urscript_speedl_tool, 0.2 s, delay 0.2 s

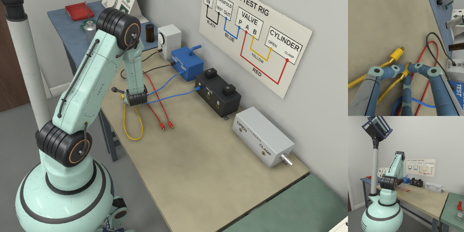R -189 909 991, -22 65 73, 71 -41 58, 12, tips 0 -12 143, 11 6 143, -13 11 145. Base. Camera 924, 2 73 68, 100 -2 0

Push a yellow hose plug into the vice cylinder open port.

speedl(in_tool([0.025, 0.016, -0.028, -0.19, 0.32, 0.01]), a=5)
rq_move(255)
set_thumb([0.000, 0.000, 0.000])
set_index([0.006, 0.005, 0.003])
set_middle([-0.007, 0.002, 0.003])
set_base([0.000, 0.000, 0.00])
